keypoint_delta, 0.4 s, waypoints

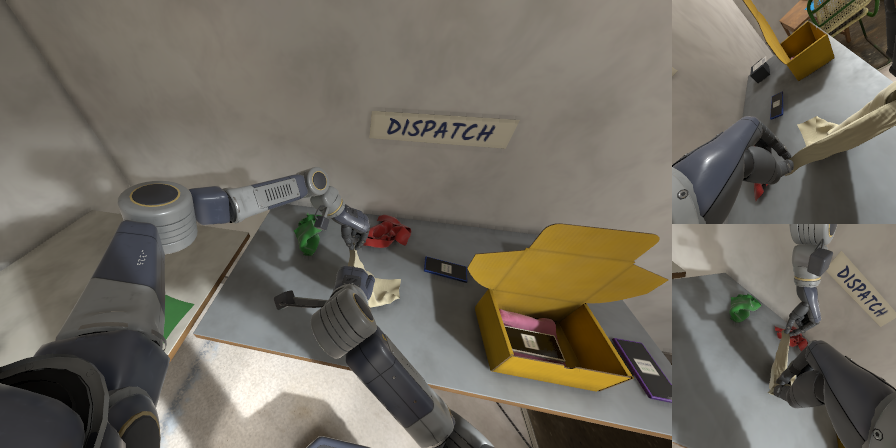R 23 501 298, 3 99 16, 19 -16 97, 0, tips 14 38 125, 16 52 126, 7 45 63, -10 43 56, -22 42 51. L 53 522 478, 0 100 0, -100 0 -1, 0, tips 15 -41 124, 16 -54 126, 6 -45 63, -10 -43 56, -22 -42 51. Base. Head 10 42. Camera 686, 0 67 74, 100 0 0

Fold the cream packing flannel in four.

R487449490503498520502495520t501516495i502487495m500500501r500500500l501499501 L477450499502499508502499510t501489496i501511496m500500500r500500500l501501501
